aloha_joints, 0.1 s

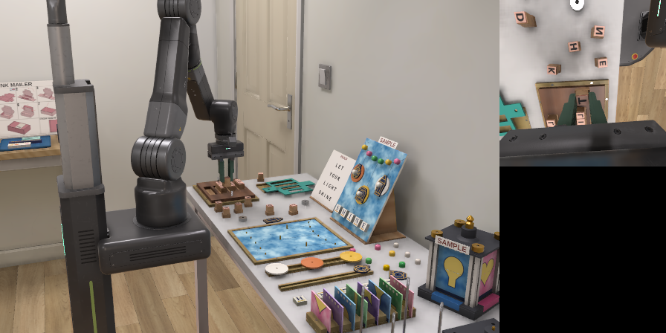R joints -49 28 117 0 34 -42, 320 201 96, 0 0 -100, -100 -3 0, 19. Torso joints 463. Base. Camera -217 -1478 653, 33 90 -28, 94 -35 -1
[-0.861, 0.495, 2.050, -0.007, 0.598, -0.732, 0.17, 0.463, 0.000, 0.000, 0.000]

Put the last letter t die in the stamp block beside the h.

[-0.962, 0.562, 1.915, 0.008, 0.666, -0.625, 0.00, 0.463, 0.000, 0.000, 0.000]
